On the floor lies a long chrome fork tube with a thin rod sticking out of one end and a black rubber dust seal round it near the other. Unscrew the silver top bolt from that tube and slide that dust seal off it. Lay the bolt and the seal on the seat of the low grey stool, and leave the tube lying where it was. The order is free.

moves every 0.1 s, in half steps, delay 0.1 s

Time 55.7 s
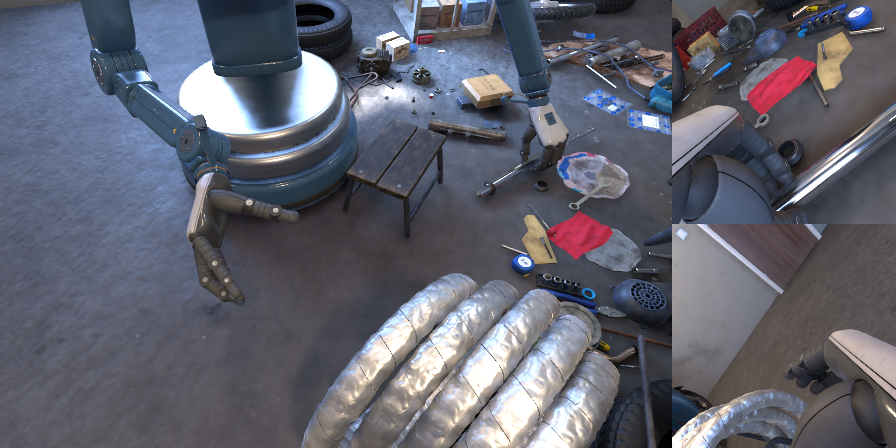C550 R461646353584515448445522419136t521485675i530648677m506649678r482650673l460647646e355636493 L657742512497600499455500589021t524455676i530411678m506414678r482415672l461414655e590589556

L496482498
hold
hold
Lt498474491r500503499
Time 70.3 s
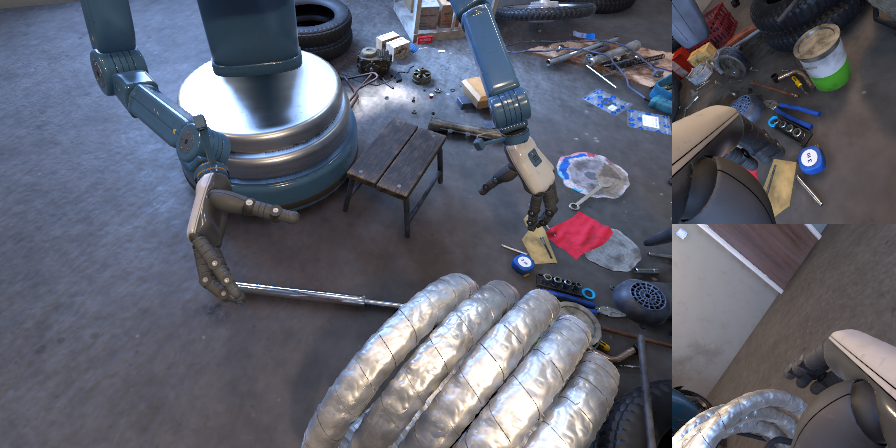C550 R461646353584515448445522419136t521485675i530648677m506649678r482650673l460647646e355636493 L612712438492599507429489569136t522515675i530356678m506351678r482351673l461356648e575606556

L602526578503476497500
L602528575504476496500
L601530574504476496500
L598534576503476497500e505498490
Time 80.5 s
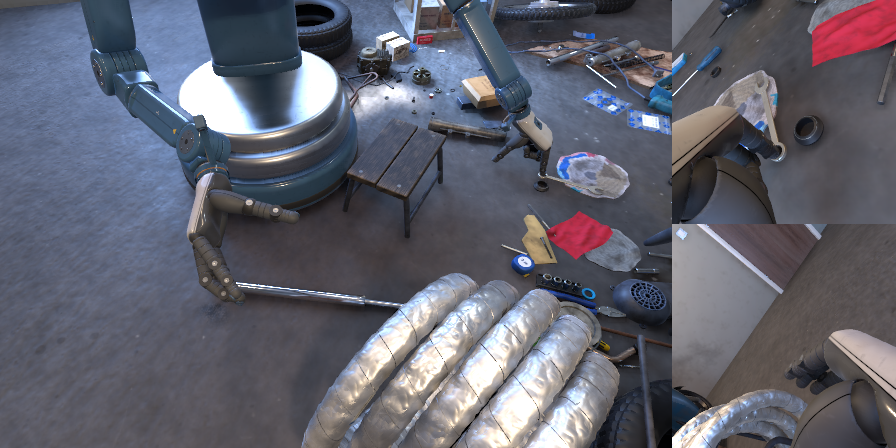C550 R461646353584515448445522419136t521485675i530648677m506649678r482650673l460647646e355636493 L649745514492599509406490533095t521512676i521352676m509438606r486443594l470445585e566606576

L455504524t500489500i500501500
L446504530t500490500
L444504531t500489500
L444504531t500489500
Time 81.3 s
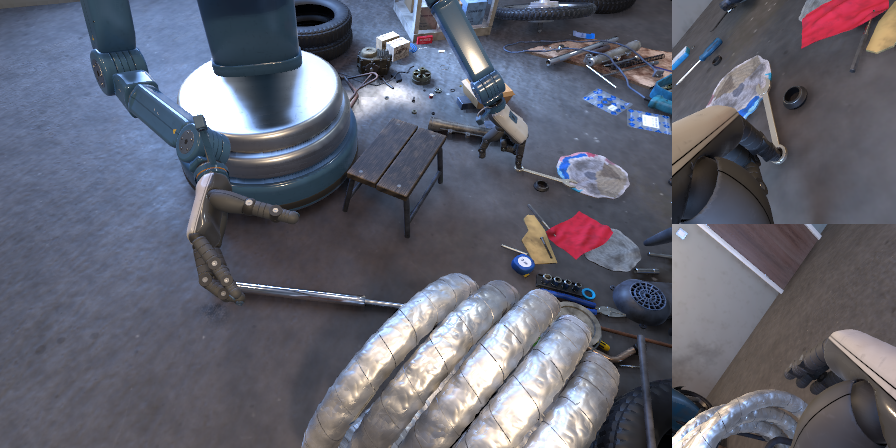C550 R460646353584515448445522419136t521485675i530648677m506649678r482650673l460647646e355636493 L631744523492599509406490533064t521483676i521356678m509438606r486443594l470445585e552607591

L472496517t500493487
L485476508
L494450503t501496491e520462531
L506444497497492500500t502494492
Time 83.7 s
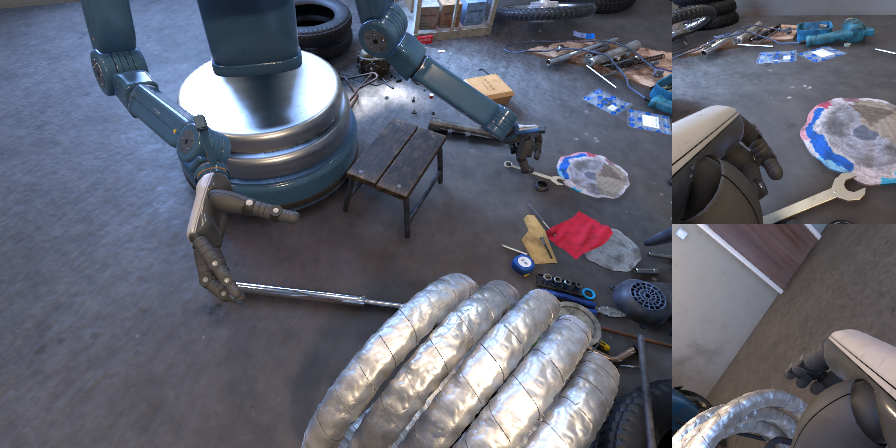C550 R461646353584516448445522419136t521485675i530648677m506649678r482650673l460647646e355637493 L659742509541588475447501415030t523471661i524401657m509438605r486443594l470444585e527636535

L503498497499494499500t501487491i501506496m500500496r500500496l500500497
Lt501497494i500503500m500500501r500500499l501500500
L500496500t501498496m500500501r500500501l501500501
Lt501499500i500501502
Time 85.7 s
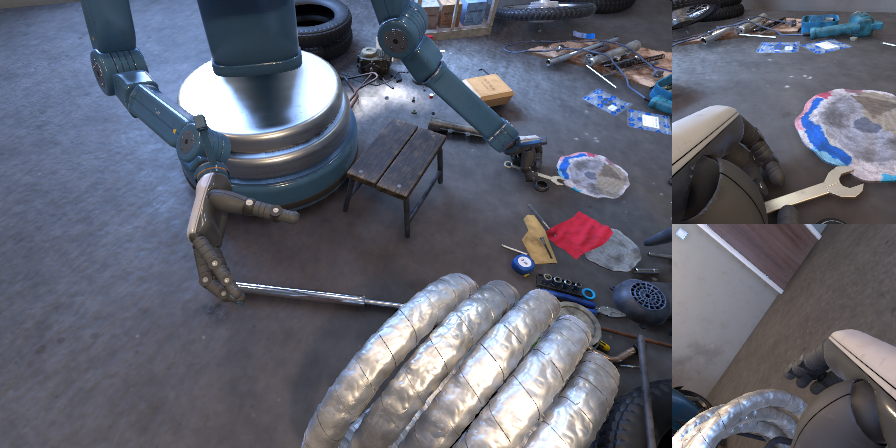C550 R461646353584515448445522419136t521485675i530648677m506649678r482650673l460647646e355636493 L664752509543586474449500414013t525458654i525408656m509438605r486443594l469444585e539632528

Lt500501501
Li499500501
Lt500501502
Li499500502
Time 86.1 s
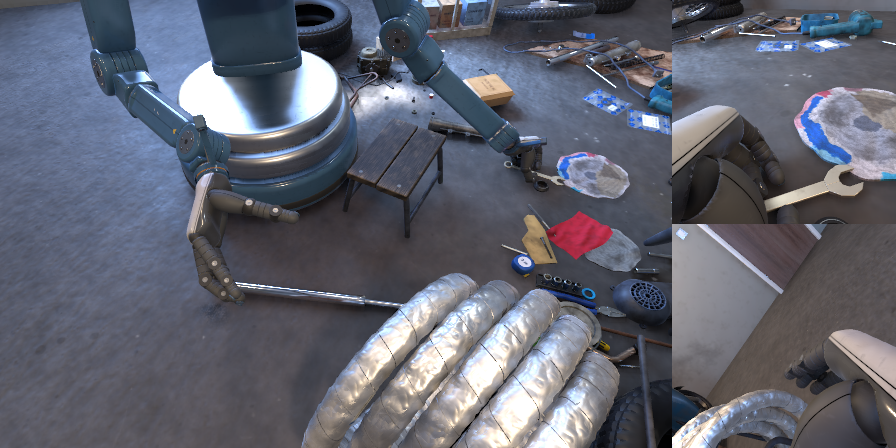C550 R460646353584515448445522419136t521485675i530648677m506649678r482650673l460647646e355636493 L664752509543586474449500414013t525458653i525409655m509438605r486443594l469444585e540631528

L497506500t500498502
R500498500 Lt500496501i500504501
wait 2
Lt500496500i501505500
hold
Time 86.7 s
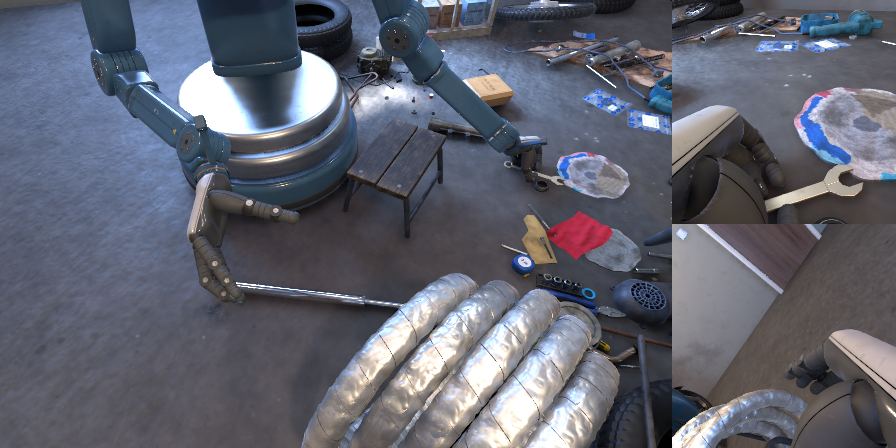C550 R461646353584515448445522419136t521485675i530648677m506649678r482650673l460647646e355636493 L664752509543586474449500414011t525457654i525411656m509438605r486443594l470444585e540631528

Li501504501
Li500504501
Li500504501
Lt499496501i500505501
Li500505500
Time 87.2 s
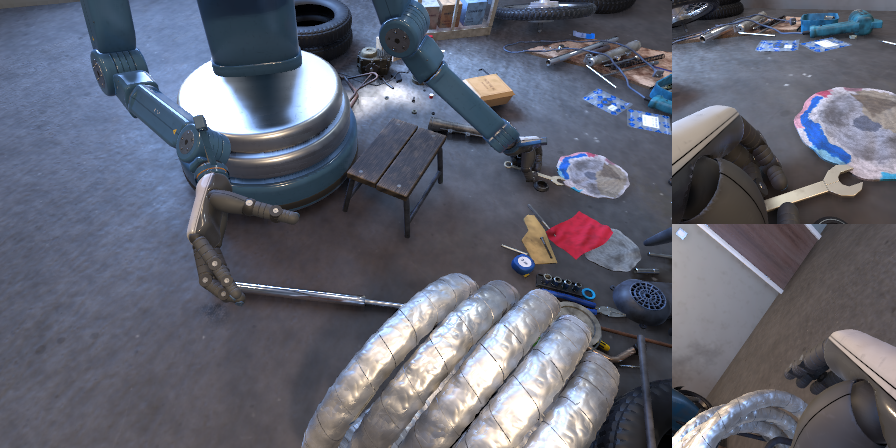C550 R461646353584515448445522419136t521485675i530648677m506649678r482650673l460647646e355637493 L664752509543586474449500414007t525455654i526416656m509438605r486443594l469444585e540631528

Lt499495500i500505500
Li500505500
Li500505500
Lt499495500
Li500501500
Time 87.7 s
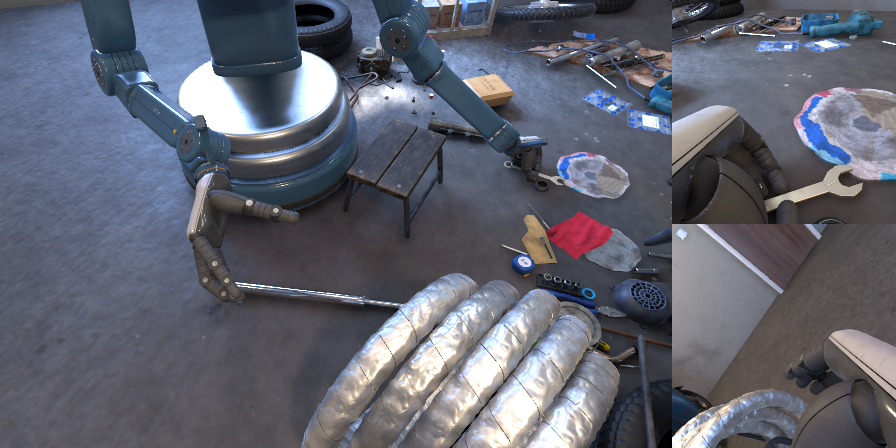C550 R461646353584515448445522419136t521485675i530648677m506649678r482650673l460647646e355637493 L664752509543586474449500414001t525453654i526422657m509439605r486443594l469444585e540631528

Lt499499500i500499500
Lt500496499i501504498m500500499r500500498l501500498
Lm500500496r500500496l501500497
Lr500500496l501500496
Lt499497500m500500496r500499496l500499497
hold
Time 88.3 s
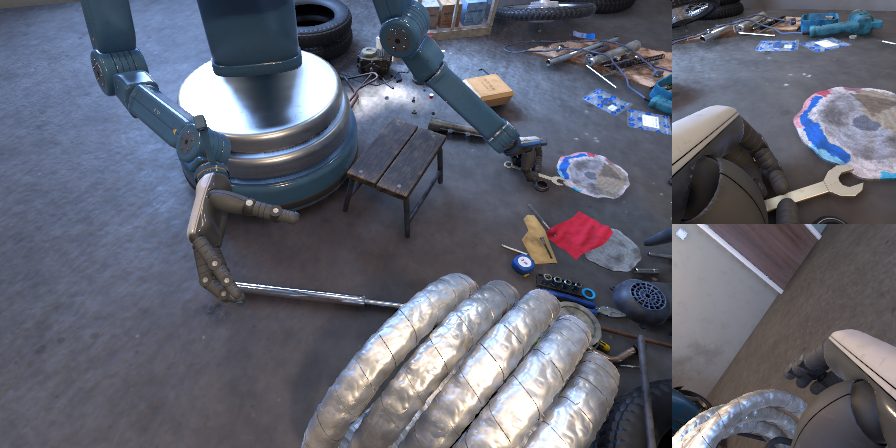C550 R461646353584515448445522419136t521485675i530648677m506649678r482650673l460647646e355637493 L664752508543586474449500414000t526451654i527423656m509438602r486443591l470444582e540631528

hold
L497500503m500500498r499500499l500500499
L497496503
L500490503
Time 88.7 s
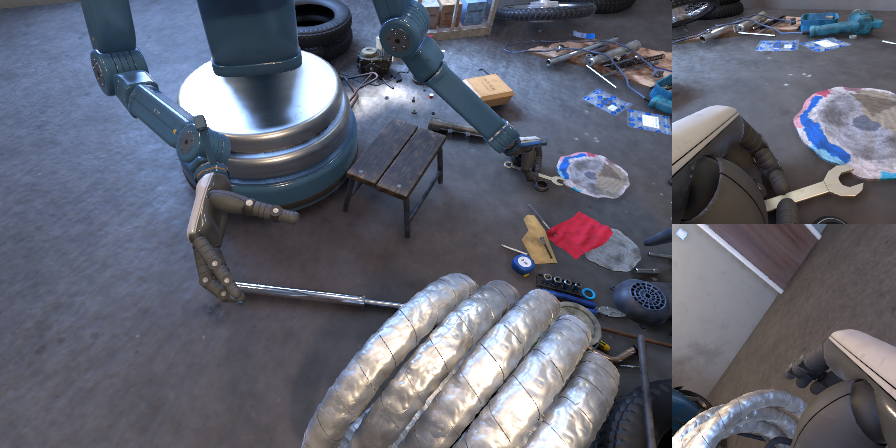C550 R461646353584515448445522419136t521485675i530648677m506649678r482650673l460647646e355637493 L664752508543587474449500414000t526451654i527423656m509438600r486442589l470443580e540631528

L500482503
L499472501t500495498i501504498r500499499l501500499
L499466499i500505498m500499497r500499497l501499498
L501456499t500494498m500500496r500499496l501499497
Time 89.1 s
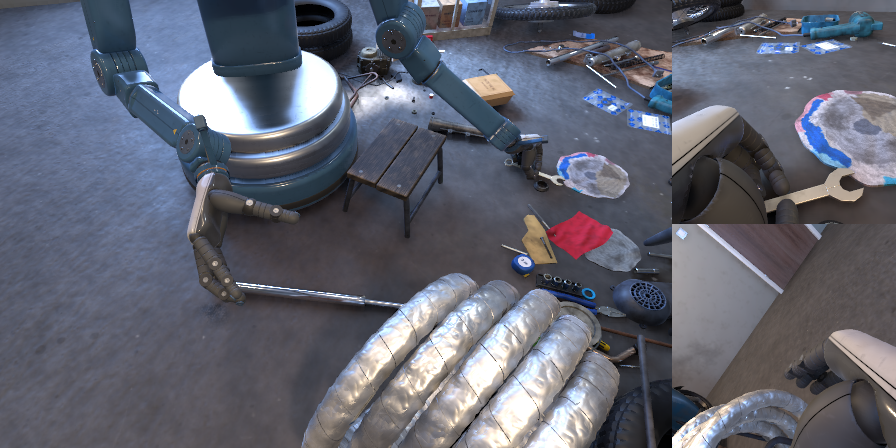C550 R461646353584515448445522419136t521485675i530648677m506649678r482650673l460647646e355637493 L664750509543587475449500414000t525451655i527423656m509438599r486442588l469443579e537633530

L501450501t501493497i501506497m500500496r500499496l501499497
L499454501i501507497m500500496r500499496l500499497
L501464499t501491496i501508496m500499496l500499497
L501480499r500499497
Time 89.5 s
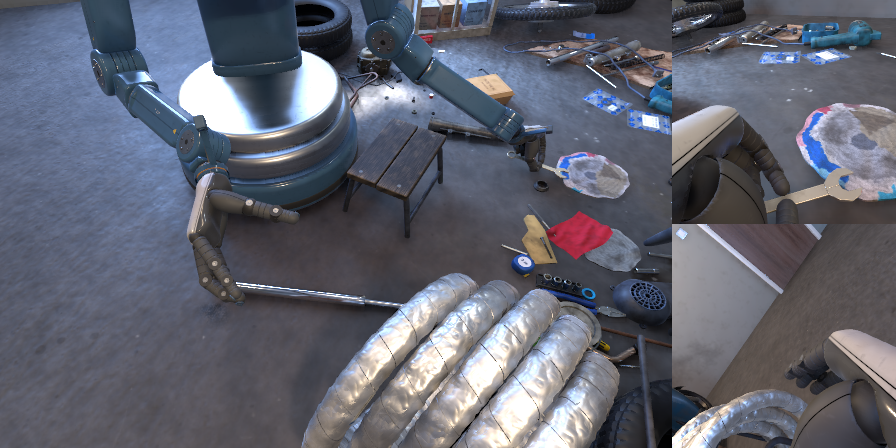C550 R461646353584515448445522419136t521485675i530648677m506649678r482650673l460647646e355637493 L663741509543587475449500414000t525451655i526423657m509438594r486441583l470442576e530635533

L501490501t501490496i502509496r500498498
Lt501489495i502509495
L500496500i502510495
Lt501488494m500499499
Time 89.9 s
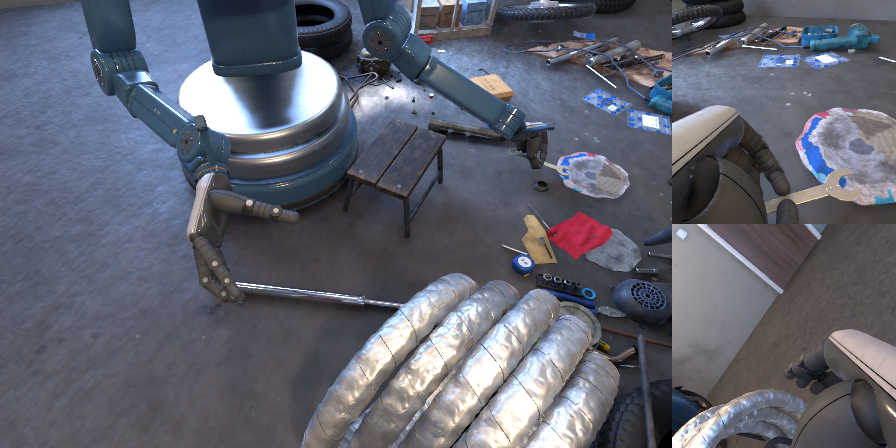C550 R461646353584515448445522419136t521485675i530648677m506649678r482650673l460647646e355637493 L664738509543587475449500414000t525451655i527424657m510437591r486440581l469441574e529635534

Rr500498500
Ri502500500m501500500r500472500l501489505
Ri503500500m502500500r501427480l505450508 Li502511494m500500499r499499499l500499499
Ri503500500m503500500r503414438l510415480
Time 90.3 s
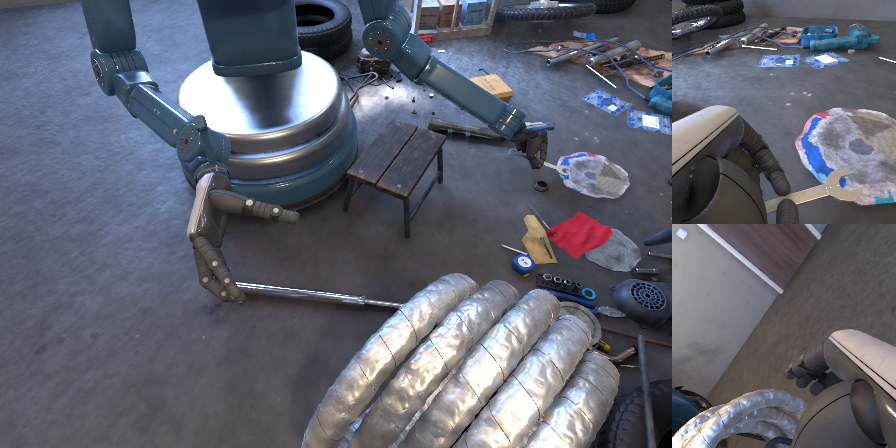C550 R461646353584515448445522419136t521485675i530648677m506649678r482642673l460644647e355637493 L664738509543587475449500414000t525451655i526424657m510436590r486439581l469441574e529635534

Rr503444427l509424439
Rr503481451l507463438
Rr501498485l501496461
Rr500500497l500501491
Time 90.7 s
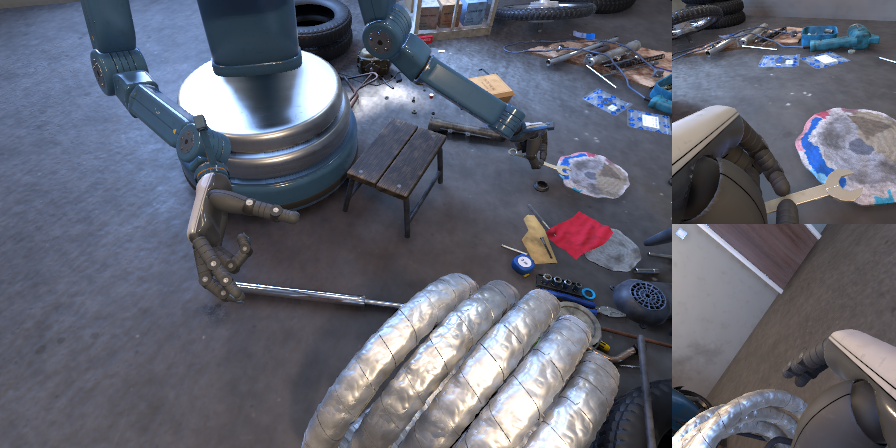C550 R461646353584515448445522419136t521484675i533648677m509649678r485557601l471553598e355636493 L664739509543587475449500414000t525451655i526424657m510436589r485439580l469440573e529635534

R496498501t500502500i500496501m500498500r500501494l500501494 L499494499
R483502502503502503500t500505501i500492501m500495500l500501497 L492488491500502500500
R467510502507506505500t500508501i500490501m500492500 L484482482500504500500
R449516503512510508500t500509501i501490500m500490500e466494498 L473474470500506500500
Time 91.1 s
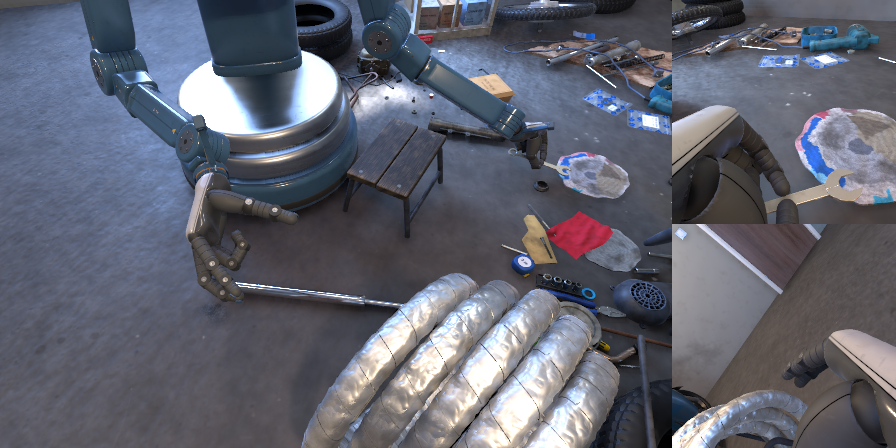C550 R459646353583517447445522420136t522487676i533643678m509647678r486557595l470555585e354636494 L663738508543587475449500414000t525451655i526424657m510436589r485439580l469440573e528635534

R433522503516514512500t500510501i501490500m500489500e458490495 L464466460501508501500
R423522501518514514500t500510500i500490500m500489500e456490496 L455456446501510501500
R425524503519514512500t500511500i500490500m500489500e463490498 L447450438501510501500
R426524502519514512500t500511500i500489500m500490500e468492497 L440450430501512501500
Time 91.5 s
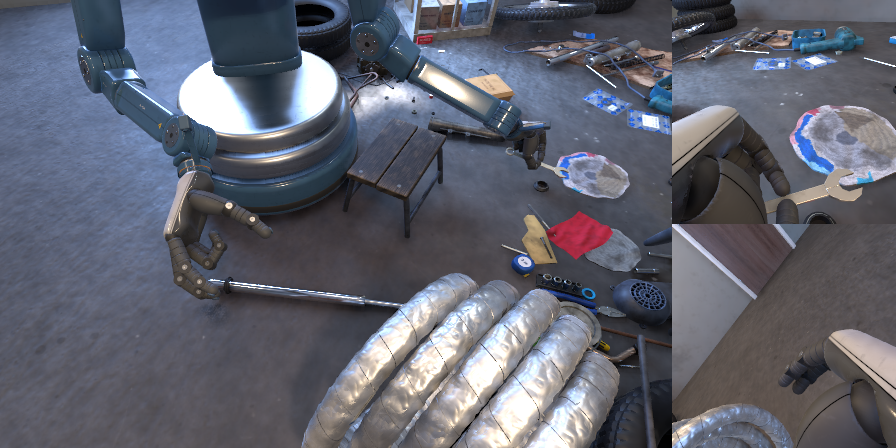C550 R446651353577529442436526428111t522499677i534630678m509633678r486557594l470556585e346635494 L656731500540588473444500417000t525451655i526424657m510436589r485439580l469440573e519637535

R425522500518514514500t500510500i500489500m500490500e472492496 L438452424500514500500t502487494i502510494r500500499e450506504
R425522500518514514500t500511500i500489500m500489500e473492494 L435460421500514500500e472502528
R426524502519516515500t500510500i500490500m500489500e478492493 L435466418501514501500e499498549
R426524502519516515500t500510500i500490500m500489500e481494493 L433472415500516503500e522494558
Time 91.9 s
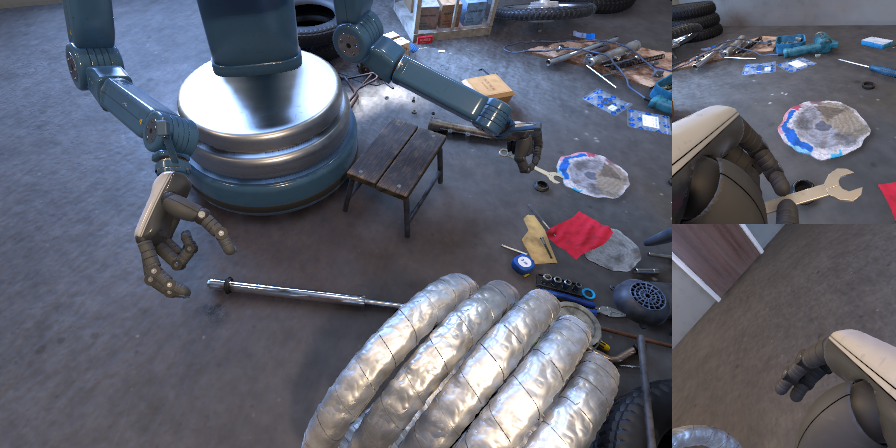C550 R430657353567543440427528438084t522513677i534616678m509620678r486557594l470556585e340633494 L642722484537588471437501422000t525451655i526424657m510436589r486439579l469440573e509638537

R426524502518514514500t500510500i500489500m500489500e483494493 L431476414500516503500e537490553
R428528503519514512500t500510500i500489500m500489500e485494492 L430480415501516504500e548488545
R429530504520516514500t500510500i500489500m500489500e489496491 L431480414501516504500e560486537
R430532506519516515500t500510500i500493500m500489500e495496491 L430480415500516506500e562484525
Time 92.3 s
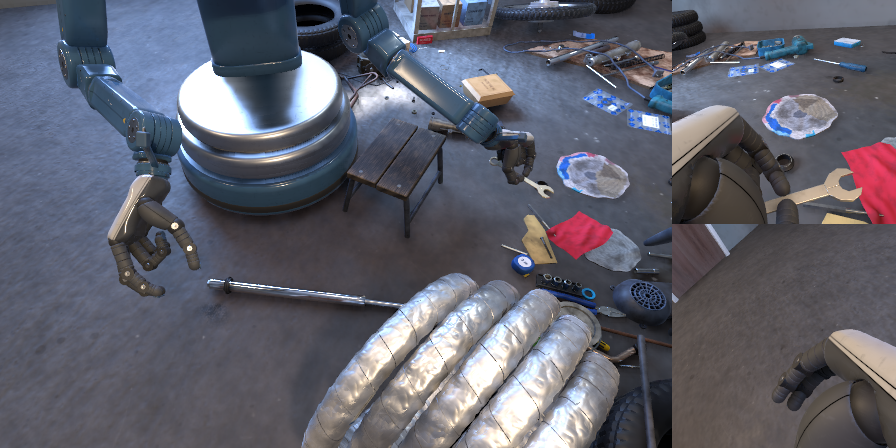C550 R413664354556557440418528451057t522525677i534602678m509606678r486557594l470556585e336632493 L628716466534589470430502429000t525451655i526424657m510436589r486439579l469440572e514637547

R432534507519516515500t500510500i500494500m500489500e495496491 L430482418500516506500e538492504
R434538510519514515500t500510500i500495500m500495500 L428482419500516506500e526496490
R436538512518514514500t500504500m500496500 L424486421501516504500e524498484
R436540512518516514500t500504500 L422488425501516504500e508500479
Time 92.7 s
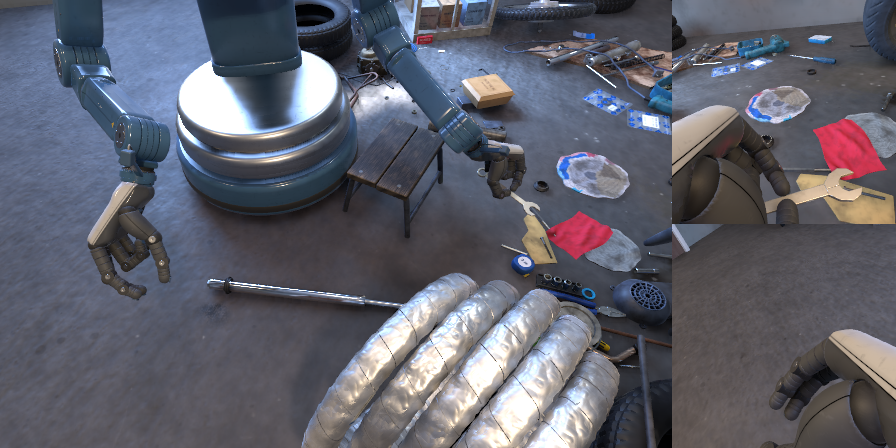C550 R398672356543570443410525464034t522537677i534593678m509593678r486557594l470556585e334631492 L612713448529590467423502436000t525451655i526424657m510436589r486439579l469440572e522635548

R437544513520516514500t500504499i500497499m500496499r500500499l500500499 L416492427501516504500e487506471
R440544514520516514500t500502500i500500499m501500500l500499500 L413492430501516504500e497504473
R440544516519516515500l500499500 L412494434501514504500e513500475
R440544516519514515500m500501500l500500501 L411498437501514504500e502502472
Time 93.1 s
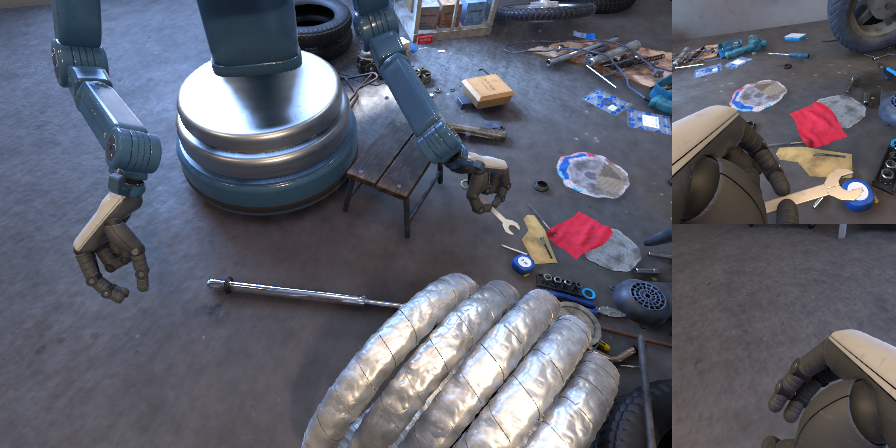C550 R384682359530581449405521477026t522542676i534590678m509590678r486557594l470555584e333630491 L594711433524591466417501445000t525451655i526424657m510436589r486439579l469440572e522636543

R440544516519514515500i500501501l500501500 L410500435501514504500e488506465
R438546515518516514500 L409498434501514504500e505502463
R440544514518516514500 L410498435501514501500e506500462
R440544514520516514500 L410498441503516503500e495502461
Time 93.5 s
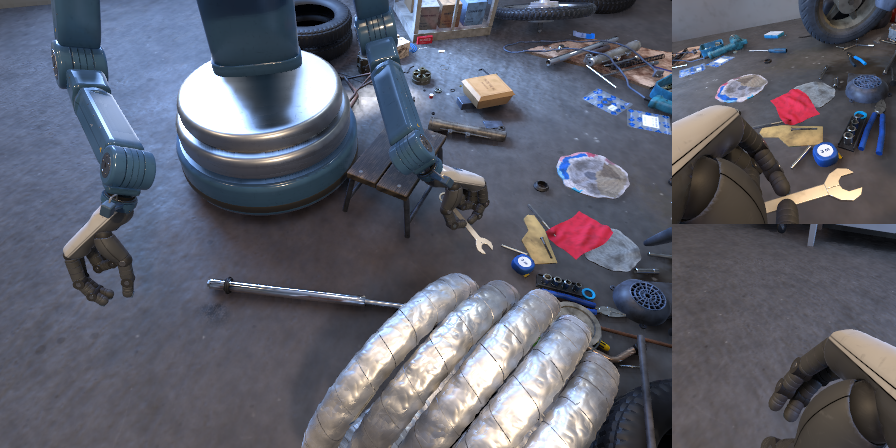C550 R371693363517589458401513490029t522541677i534592678m509591678r486557593l469556585e334630489 L575711419519592466412500453000t525451655i526424657m510436589r486439579l469440572e522637536

R441544515520514514500 L404502444501516504500e502500460
R448540514516512512500 L405502451501514504500e501500462
R456532510512512511500 L405504454501514504500e501498462
R467522508511510509500 L399508462501514504500e499498463
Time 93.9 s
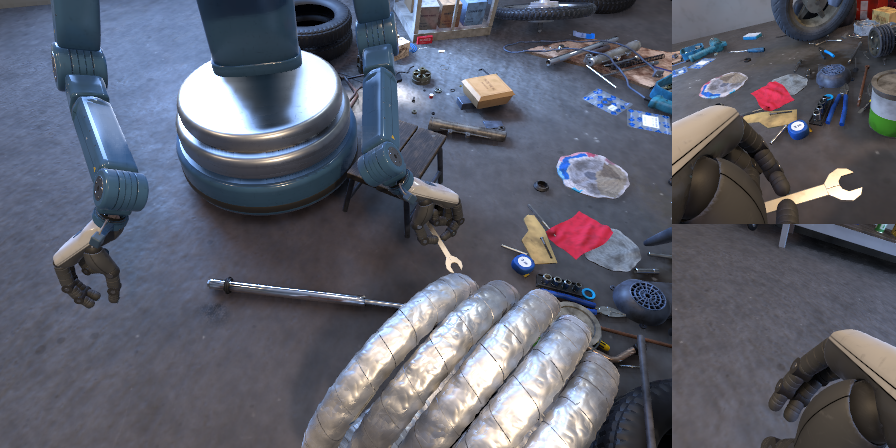C550 R358702366504595469400505501028t522541677i534592678m509591678r486557593l469556585e335630485 L555712407515593466408501462000t525451655i526424657m510436589r486439579l469440572e522637528

R477516507508506506500 L398510467501514504500e505496463
R488508505 L394512474503514506500e501498465
R496500501501502501500 L394512474501514504500e501496462
L394514477501516504500e494496460
